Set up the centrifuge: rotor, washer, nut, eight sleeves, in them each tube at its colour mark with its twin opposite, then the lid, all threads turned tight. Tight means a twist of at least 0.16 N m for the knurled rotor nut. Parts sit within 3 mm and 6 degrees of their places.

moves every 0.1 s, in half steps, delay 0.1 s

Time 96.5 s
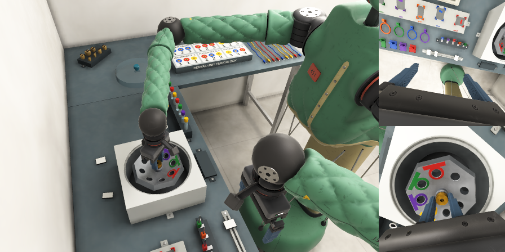C546 R475707397500600500445500417029e486643523 L541651322500600500468500595110e650615262

R500498504500562500500
R502498502500558500500
R502498502500554500500
R502498502500548500500
R502498504500542500500
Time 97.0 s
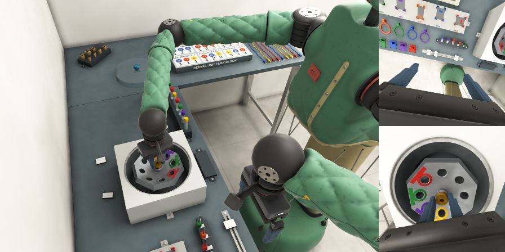C546 R475707397500600500411500455029e486645524 L541651322500600500469500595110e650615262

R502498504500528500500
R502496504500512500500
hold
hold
R502496502500502500511
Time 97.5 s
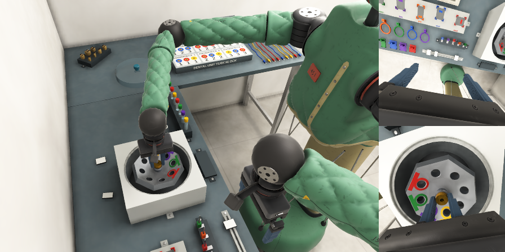C546 R475707397500600500405500470028e486645524 L541651322500600500468500595110e650615262

hold
hold
hold
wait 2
R502484504e499494488
R502468504e497482488
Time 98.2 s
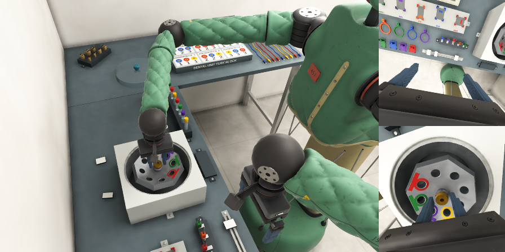C546 R475707397500600500404500470039e486645524 L541651322500600500469500595110e650615262

R502458508500494500500
R503462520500486500500
R503470550500478500500
R502488580500472500500
R503500602500466500500
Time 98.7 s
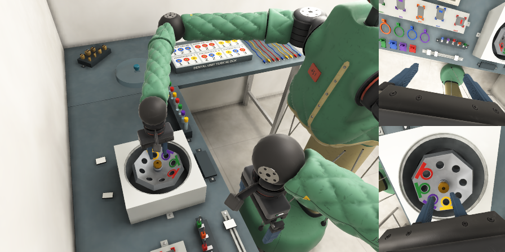C546 R476699404500600500409500460039e486640528 L541651322500600500469500595110e650615262

R506500608500466500500
R508502608500466500500
R508502608500466500500
R508502608500466500500e531496593
R505502606500466500500
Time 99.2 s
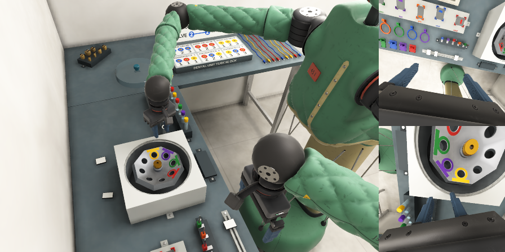C546 R477700431500600500426500433039e492640554 L541651322500600500468500595110e650615262

R505506594500468500500
R504516578502468498500
R503534550502470498500
R503546524500472500500
R502548508500478500500
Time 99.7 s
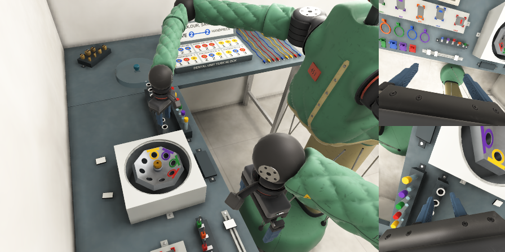C546 R478705450500600500448500415039e500640574 L541651322500600500468500595110e651615262

R502542504500484500500
R502536502e495512488
R500528502e495508490
R502514502e495508490
R502502502
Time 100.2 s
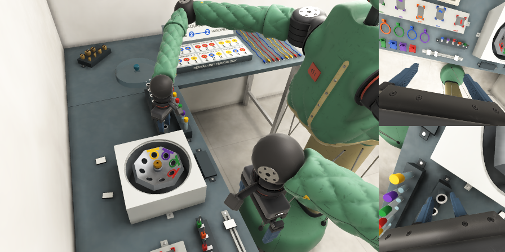C546 R478716451500600500456500410039e501644574 L541651322500600500469500595110e650615262

hold
hold
R500498502500500500461
hold
hold
hold
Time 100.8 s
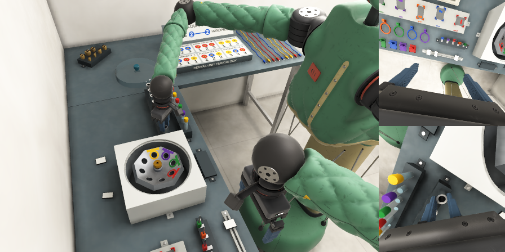C546 R478716451500600500456500410024e501644574 L541651322500600500469500595110e650615262

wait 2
R502490504
R502476504
R502454502
R502430502
R502412502500496502500
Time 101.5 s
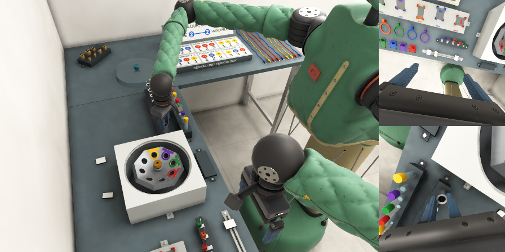C546 R478710451500600500456500410024e501641575 L541651322500600500468500595110e650615262

R502402500498492504500
R504410498498486504500e496464498
R506430498498480506500e496470494
R506452498498478508500e496480494
R504468498496482506500e498490496 Le488500501
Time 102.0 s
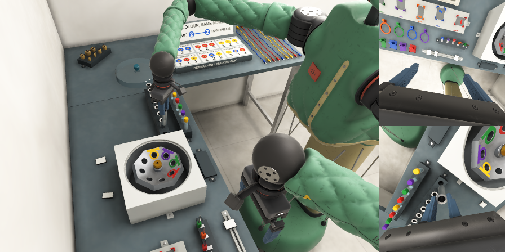C546 R478690450497600499465498406024e501634576 L541651322500600500468500595110e650615262

R504476496496482506500
R501472490496478508500
R503482484497474510500
R501480476497472510500
R500486466497470510500
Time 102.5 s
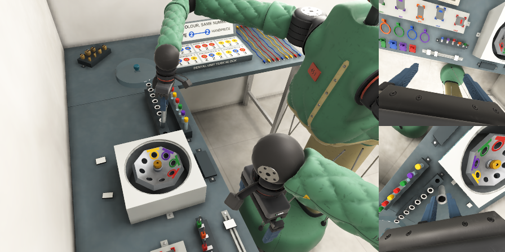C546 R479683448490599495484493401024e501631576 L541651322500600500469500595110e651615262

R496494458497468512500
R496498452495464514500
R495500450495464514500
R495500448495464512500e482502463
R495500448495464512500
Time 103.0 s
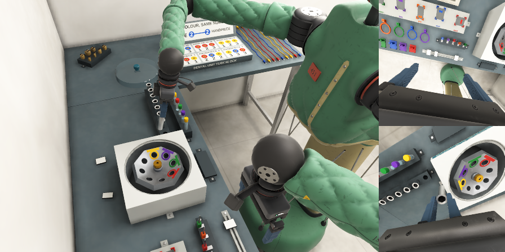C546 R478682436482598488515490402024e497631569 L541651322500600500468500595110e650615262

R495500448495462514500
R497500448495464514500
R497500448495464512500
R497500448495464512500
R495500448495464512500
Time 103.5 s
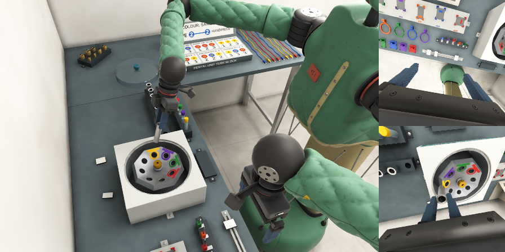C546 R476683422477594477548490413024e494632561 L541651322500600500468500595110e650615262

R497500448495464514500
R497500450495464514500e490508466
R499500448493464514500e488506465 Le488494501
R497500448493464512500
R497504448495464512500
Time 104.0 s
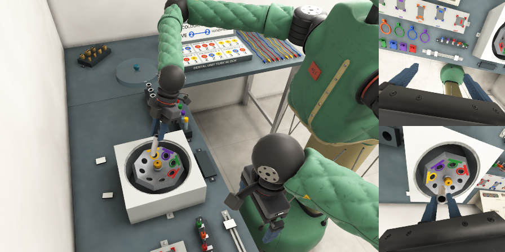C546 R475683407475590465574494433024e491633553 L541651322500600500469500595110e650613262

R497504450495468512500
R498520458497472510500
R498532468496480508500
R497532482
R498526496
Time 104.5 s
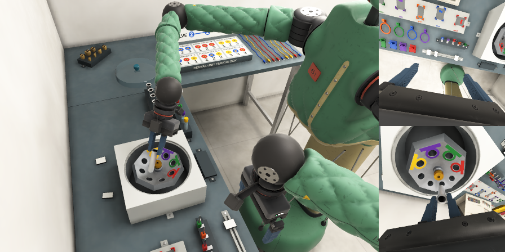C546 R474688395478587456590500456024e489637546 L541651322500600500468500595110e650614262

R500510502
hold
hold
hold
hold
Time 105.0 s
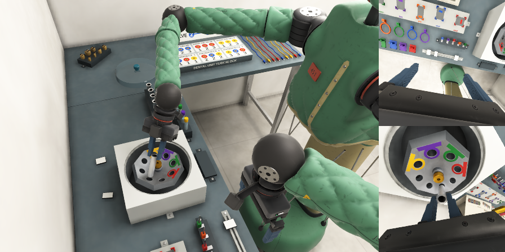C546 R473692394478586455590500456024e489640545 L541651322500600500469500595110e650614262

R498506498500500498500
R496516492
R493530486e494514470
R491538480
R489550473
R486560471
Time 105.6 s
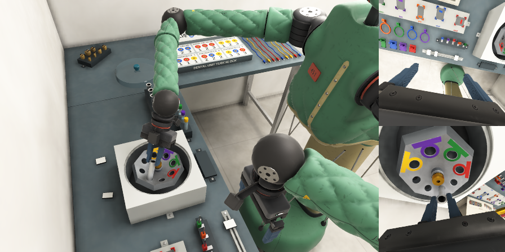C546 R471700390479587455590499456024e488644540 L541651322500600500468500595110e650614262

R489550475500498500500
R491536482
R495518490
R500508498500500500510
R502500502500500500506
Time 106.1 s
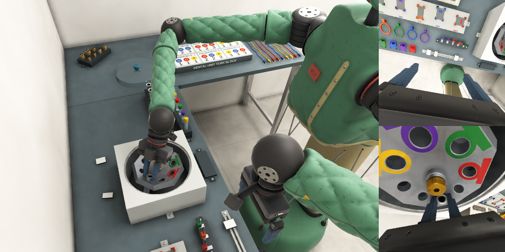C546 R469710384479587455590499457024e488649535 L541651322500600500469500595110e650614262

hold
R500498502
hold
hold
R504484508
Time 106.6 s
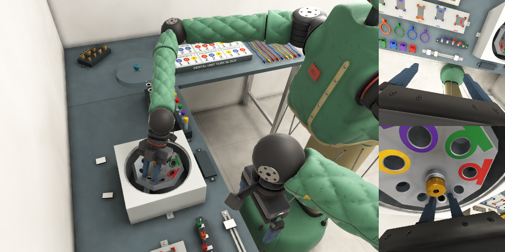C546 R469710384479587455590499457030e488649535 L541651322500600500468500595110e650614262

R507466516500500500509
R510448534e501474522
R511444552504500498500e504468534
R508458584510500495500e509470554
R508484610516500493500e513474563
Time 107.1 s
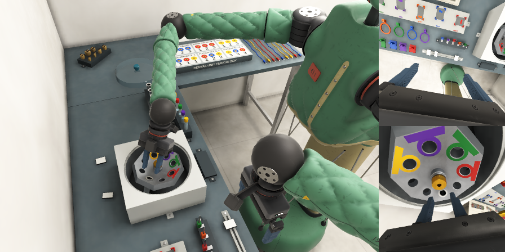C546 R470701392480588457590500457039e489642544 L541651322500600500469500595110e650614262

R506498624520500491500
R506498624519500489500
R506498622520500491500
R508498624520500491500
R509498626520500491500e530480569
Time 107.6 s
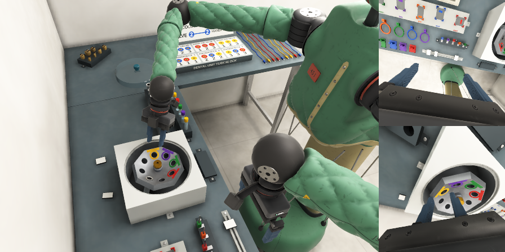C546 R472701420486594470590500456039e494638561 L541651322500600500468500595110e650615262

R509498626520500491500
R508496622520500491500
R506502618520500491500
R505520598519500489500
R506540572519500489500e509506514
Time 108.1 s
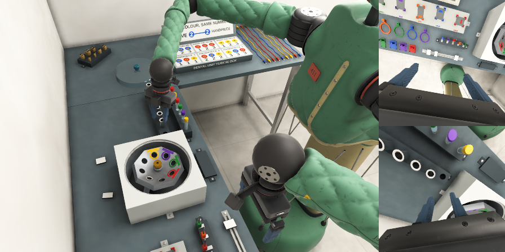C546 R474701454494599488590500456039e505634584 L541651322500600500469500595110e651615262

R504554540518500491500e493508490
R503556516514500495500
R502548504508500498500
R500532502
R502516504
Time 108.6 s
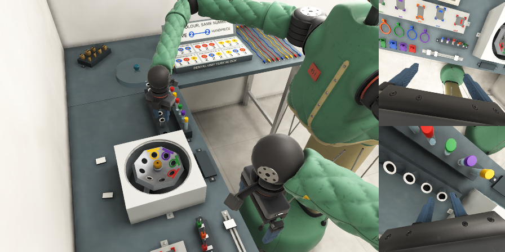C546 R474713461500600500590500456039e505636582 L541651322500600500469500595110e650614262

hold
R502498502
hold
hold
hold
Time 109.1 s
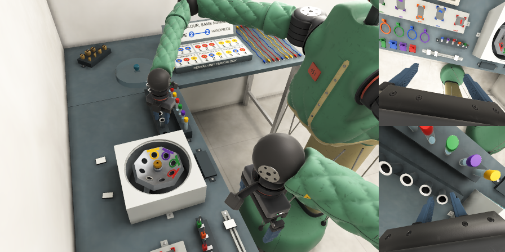C546 R474716461500600500590500456039e504637582 L541651322500600500469500595110e651614262

R502496502500500500461
hold
hold
hold
hold
